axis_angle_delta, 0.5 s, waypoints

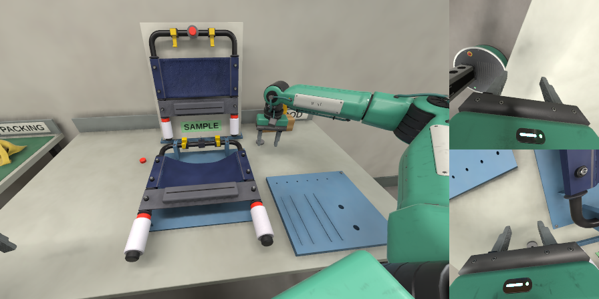R 603 -410 892, -1 0 -100, 44 90 0, 58. L 431 368 893, 0 0 -100, 100 -1 0, 72. Base. Head -22 38. Camera 134 -32 1310, 73 -29 -62, -37 -93 0

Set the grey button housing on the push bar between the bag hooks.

right position: 11.5 -4.8 -4.6; rotation: -0.04 -0.10 -0.99 3.8
left position: -0.1 0.0 0.0; rotation: -0.89 -0.44 0.13 0.1
base: 0.0 0.0 0.0
